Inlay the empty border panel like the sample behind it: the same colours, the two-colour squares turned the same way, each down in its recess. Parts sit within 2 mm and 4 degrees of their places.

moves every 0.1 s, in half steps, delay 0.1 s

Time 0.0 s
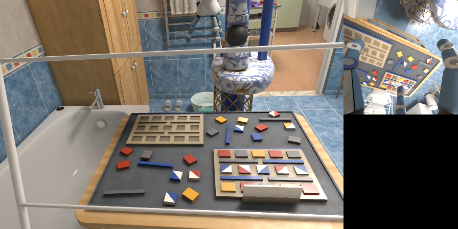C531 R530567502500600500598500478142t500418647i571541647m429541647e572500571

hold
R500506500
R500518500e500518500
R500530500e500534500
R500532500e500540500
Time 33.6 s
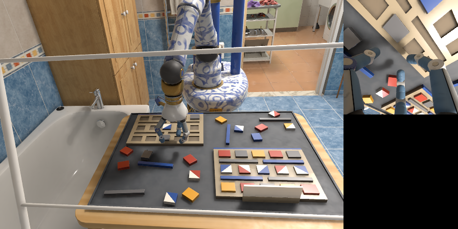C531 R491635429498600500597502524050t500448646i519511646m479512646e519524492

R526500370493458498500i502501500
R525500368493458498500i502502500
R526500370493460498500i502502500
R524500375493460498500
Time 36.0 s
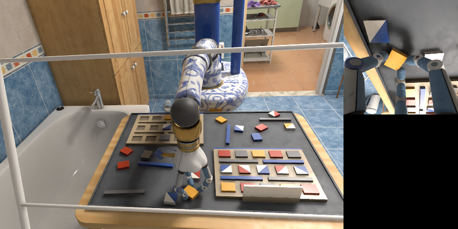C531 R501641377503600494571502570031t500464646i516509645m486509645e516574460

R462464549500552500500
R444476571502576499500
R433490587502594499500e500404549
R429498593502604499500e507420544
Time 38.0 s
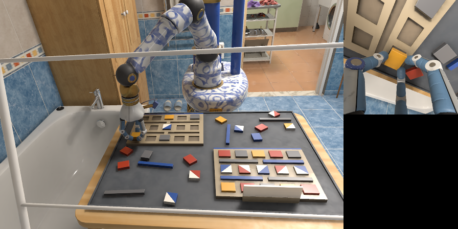C531 R451637442494600503488502401030t500465647i515509646m486509646e512535482

hold
R498504501500502500500
R498510501502504499500
R497510499502504499500
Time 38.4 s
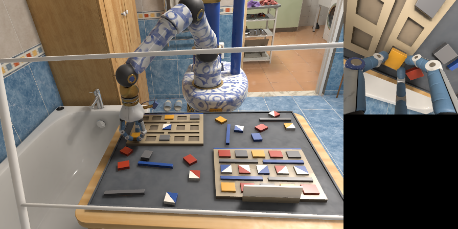C531 R451638442494600503487502401030t500465647i515509646m486509646e512535482

hold
R500502500
R501504502
hold
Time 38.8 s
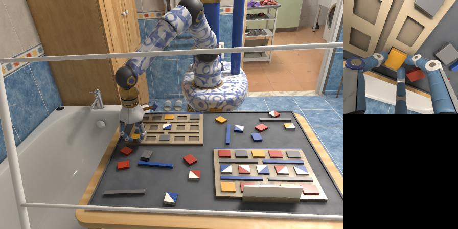C531 R451639442495600504486503401030t500465647i515509646m486509646e511536481

R500500500
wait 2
Rt500495501i501501500m499501500
hold
Rt500495501
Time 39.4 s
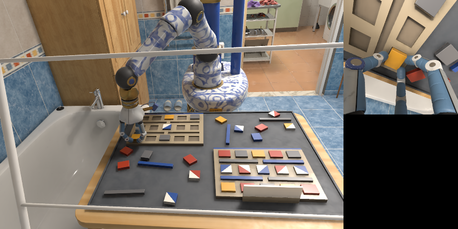C531 R451640442495600504486503401031t500464647i515509646m486509646e511536481

Rt500495501i501501500m499501500
Rt500496500i502501500m498500500
hold
Rt500498499m498500500
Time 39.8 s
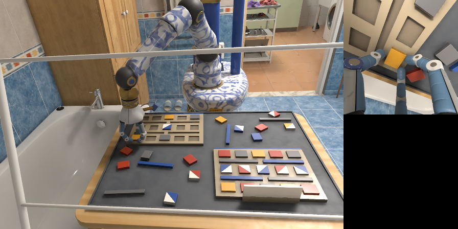C531 R451640442495600504486503401037t500457648i516510646m485510646e511536481

Rt500498500i502501500
Rt500497500
Rt500497500i502501500m499501500
Ri502501500
Rt500498499i502501500m499501499
R500498500t500498500i503501501m498501500
R500488500t500497499
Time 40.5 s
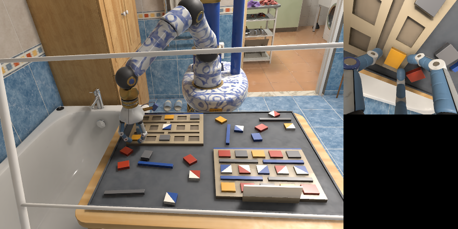C531 R451640442495600504486503401045t500452647i520512646m482511646e511536481

R499478496t500497500i503501501m497501501
R496476482500496500500t500497499i502501500
R494482464499490498500m498501500
R491490438497484497500m498501500
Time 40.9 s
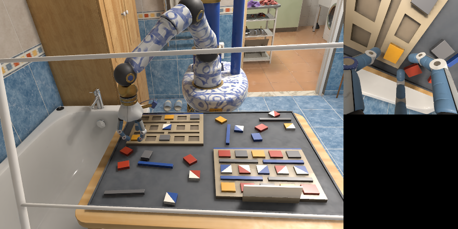C531 R450636440495600504488503401051t500449647i522513647m480512646e512536481

R486498414497478497500m498501500
R480500397496474495500m498501500
R479500388498472494500
R482502402496476495500
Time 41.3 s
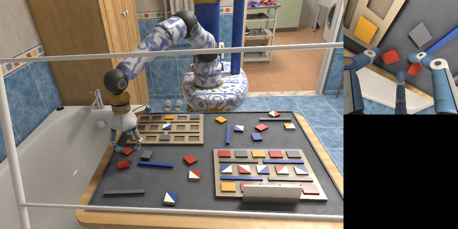C531 R447635421498600502504502400054t500448646i523513647m478513646e505546476

R485506422497480497500
R491510450497486497500
R494514472
R498510488
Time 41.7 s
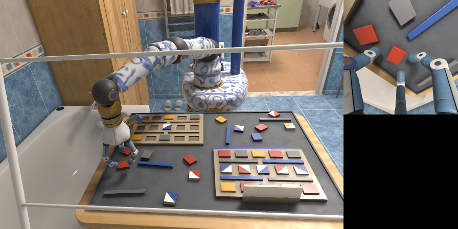C531 R445636406500600501517501401054t500448646i523513647m477513646e495566470

hold
hold
hold
R498520501t500503500i498499500m502499500
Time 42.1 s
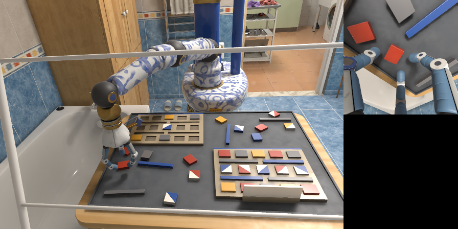C531 R444637406500600500517500401054t500448646i523513647m477513646e494569470

R498536501t500509500i496498500m504498500
R498530501t500512500i496498500
R500510500t500512500i496498500m504498500
Rt500512500i496498500m504498500
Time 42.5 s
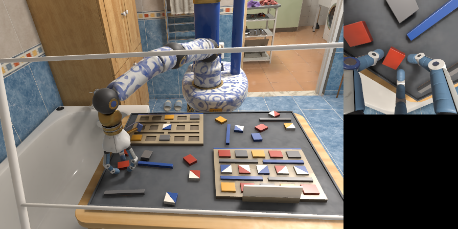C531 R444643406500600500517500401043t500458646i520511647m480511646e493571470

Rt500512500m504498500
Rt500512500
Rt500501499i497497498m503498498
R501498502t500500498i494495497m505495497
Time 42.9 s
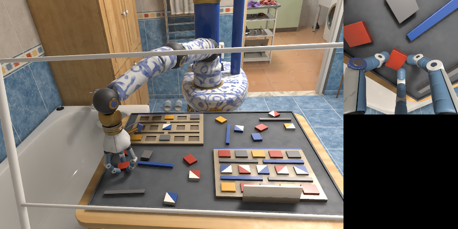C531 R444643406500600500517500401034t500467648i517512647m483512647e494571470

R504486505
R506472511500502500500t500505499m504496499
R516462526500506500500t500507499i497497499m502498500
R527460546500512500500
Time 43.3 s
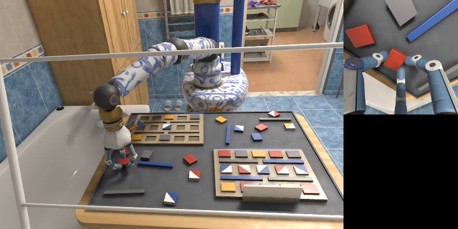C531 R445639407500600500516500401030t500464646i514509646m486509645e495567470

R542472570500516500500t500505499i498496499e566390523
R550488588502520499500e571394532
R558498596502524499500e563404541
R558502596502524499500
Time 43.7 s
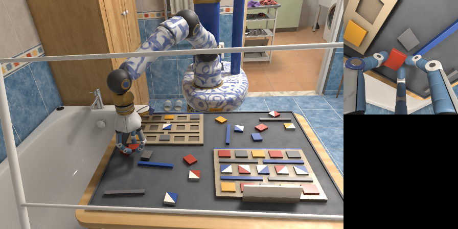C531 R454634422500600499504499400030t500465647i514510646m486509646e507545475

R549502584502520499500t500505499i499495499m501496499
R536504566504516499500
R524510543504510499500
R514514522502506499500
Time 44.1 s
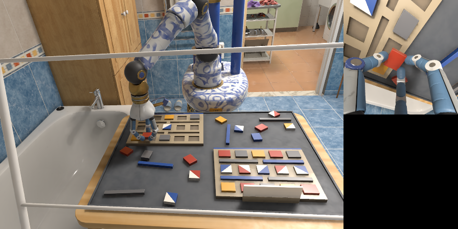C531 R463635439500600499490499400030t500464647i515509646m486509646e516531484

R505510509
Rm500497500
R500502500502500499500
R500500500
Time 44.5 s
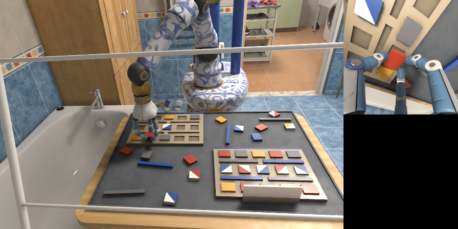C531 R464637440500600500488500401030t500464647i515509646m486509646e517530485

hold
hold
hold
R503506501501498504500
R503512501501496508500
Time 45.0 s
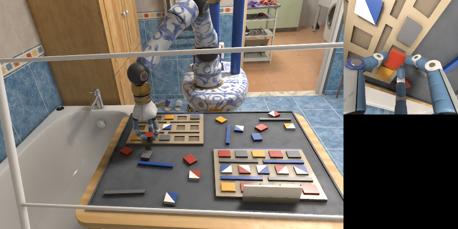C531 R464637440500600500489500401030t500464647i515509646m486509646e517530485

R503514501
R500510500
R500506500
hold
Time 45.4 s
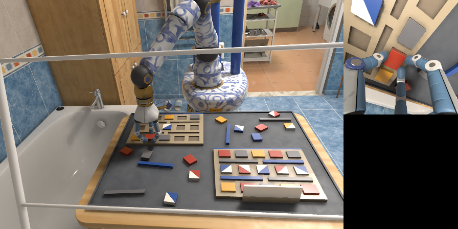C531 R465640441497600501490500400030t500464647i515509646m486509646e518531484

hold
Rt500495501i501501500m499501500
hold
Rt500495501
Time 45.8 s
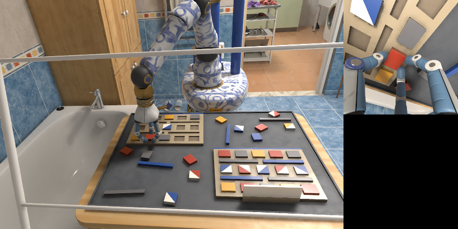C531 R465640441497600501490500400032t500462647i515509646m486509646e518531484

Rt500495501i502500500m499501500
Rt500495501i502501500m499501500
Rt500495501m498501500
Rt500497500
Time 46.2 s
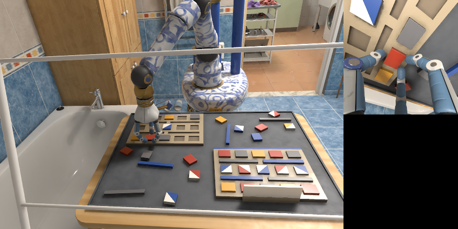C531 R465640441497600501490500400038t500457648i517510646m484510646e518531484

Rt500499499i501501500
Rt500499499i501501500m498500500
Rt500499499
Rt500497500i501501500m499501500
Rt500496500i501501500m499501500
R500498500i502501500m499501500
R500486500t500497500
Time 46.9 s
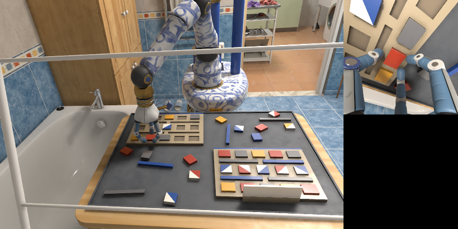C531 R465640441497600501490500400043t500453648i518511646m482511646e518531484

R495476498500504500500t500497500i502501500m499501500
R481476488500514500500t500498499i502501500m498500499
R462484475501524497500t500498499i502501500
R437494459499540496500t500498499i503501500m498501500
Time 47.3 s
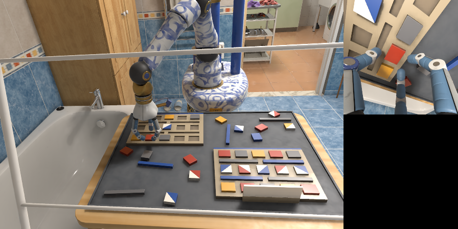C531 R463636440497600501486500401048t500450647i520512646m481511646e518530484

R417498447499554496500m497502501
R415502445499556498500
R426504452497548499500
R449510469496532499500
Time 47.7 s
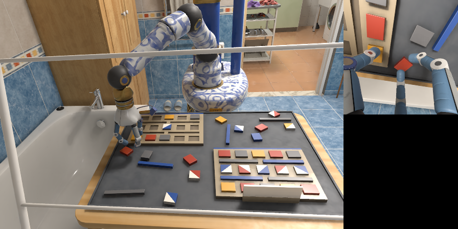C531 R448635430500600502454501411053t500448646i523513646m478513646e508543476

R471514483497518499500
R488510491498508501500
R497504497
R500500500
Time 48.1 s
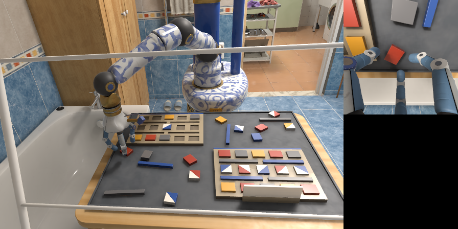C531 R441637425500600501440501420054t500448646i523513646m478513647e502551474

hold
R500504500t500503500i499499500m502499500
R499520503t500509500i497498500m504497500
R498534505t500512500m504497500
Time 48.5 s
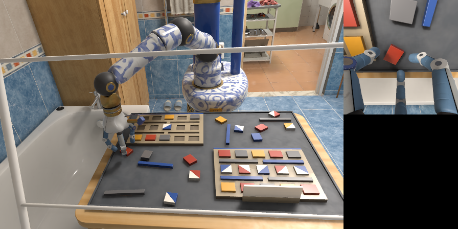C531 R441638425500600500440500420053t500448646i523513646m478513647e502551474

R497526503t500512500i497498500m505497500
Rt500512500i497498500m504498500
R500500500t500512500i497498500
Rt500512500i496498501
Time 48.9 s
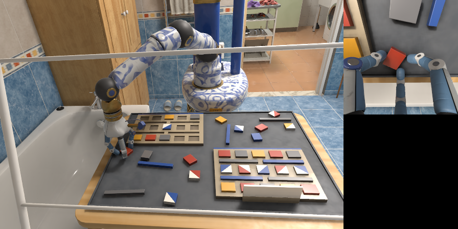C531 R440642426500600500440500420037t500462647i519511646m483510647e501553473

Rt500501499i498499499m504497498
Rt500501499i496497498m506495497
R500498500t500501498
R502486506t500506499i495497499m506494498
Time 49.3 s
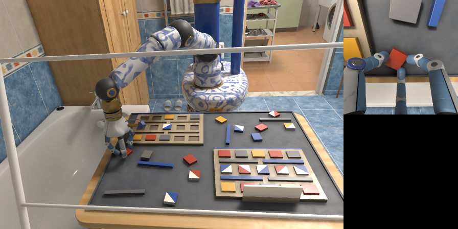C531 R440642426500600500440500420033t500465647i517511646m485510647e501553473

R505472513500498500500i496497499m506495498e513480506
R510462535500490500500e520460514
R514462557500482500500
R521474584500476500500
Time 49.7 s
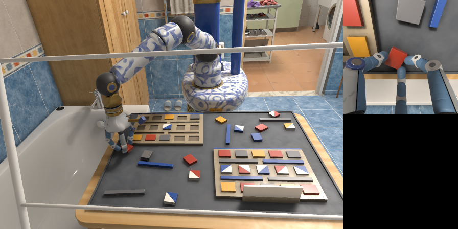C531 R441638429500600500442500418029t500465647i514509646m487510647e504548475

R527490601502472499500
R530496615502468499500
R530498619502466499500
R530500619502466499500i499498499m503494497
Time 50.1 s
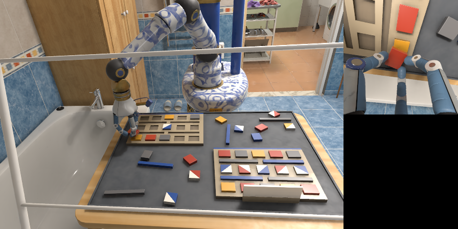C531 R447634452500600499462499408029t500465647i514509645m488510646e509529489

R530500615502468499500
R526500597502472499500e514460552
R519504578502478499500
R513512548502486499500
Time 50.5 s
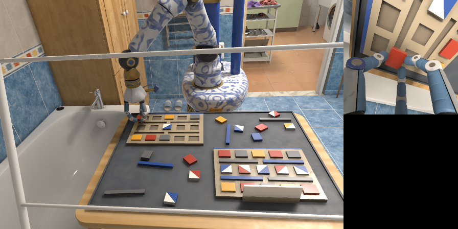C531 R453634472500600499481499402029t500465647i514508645m488509646e511521499

R506514528502492499500
R502510512t500506498m502493498
hold
hold
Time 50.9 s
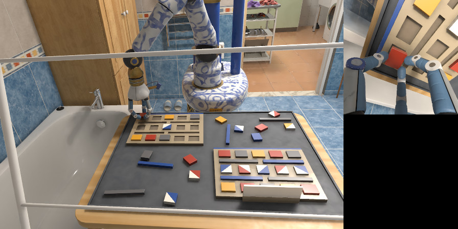C531 R455637479500600500488500401029t500465647i514508645m487509646e511520502

Ri500499500
R500500500
R498506501504506499500
R496512501506510498500
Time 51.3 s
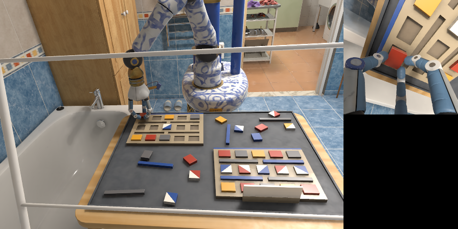C531 R455637479500600500488500401029t500464647i514508645m487509646e511520501

R496512499506508498500
R498506501
R500504500
R500504500
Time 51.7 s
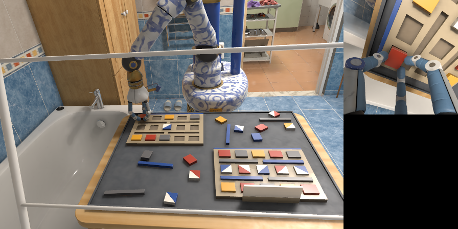C531 R454639479502600503483504401029t500464647i514508645m487509646e510522498

hold
hold
hold
Rt500496500i501501500m499501500
hold
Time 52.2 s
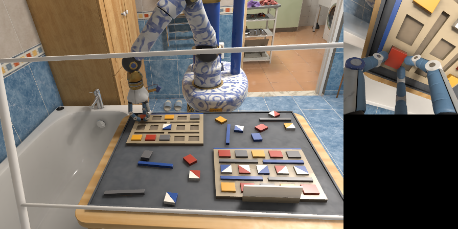C531 R454640479502600503483503401029t500464647i514508645m487509646e510522498

Rt500496501
Rt500496501i501501500m498500500
Rt500497500i502500500
hold
Rt500499499i502500500m498500500
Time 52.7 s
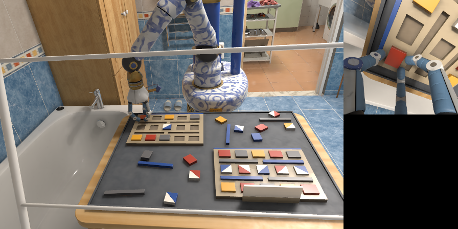C531 R454640479502600503483503401036t500458647i516509645m485509646e510522498

Ri501501500
Ri501501500
Ri502501500m499501500
Ri502501500m499501500
Ri502501500m499501500
R500498500i508505501m491505500
R500486500
R504474499500502500500
